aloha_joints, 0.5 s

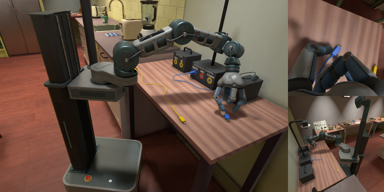R joints 33 -49 61 54 65 58 140, 677 -153 45, -2 -50 -87, -100 4 0, 30, tips 0 -25 158, -23 0 94, 0 24 158, 16 0 122. Torso joints 573. Base. Camera 360 -829 482, -9 86 -51, 99 11 1
[0.573, -0.850, 1.060, 0.946, 1.128, 1.019, 2.442, 0.18, 0.000, -0.025, 0.158, -0.023, 0.000, 0.094, 0.000, 0.024, 0.158, 0.016, 0.000, 0.122, 0.573, 0.000, 0.000, 0.000]

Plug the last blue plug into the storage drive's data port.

[0.629, -0.910, 1.080, 0.951, 1.095, 1.011, 2.487, 0.18, 0.000, -0.025, 0.158, -0.023, 0.000, 0.099, 0.000, 0.024, 0.158, 0.024, 0.000, 0.108, 0.573, 0.000, 0.000, 0.000]
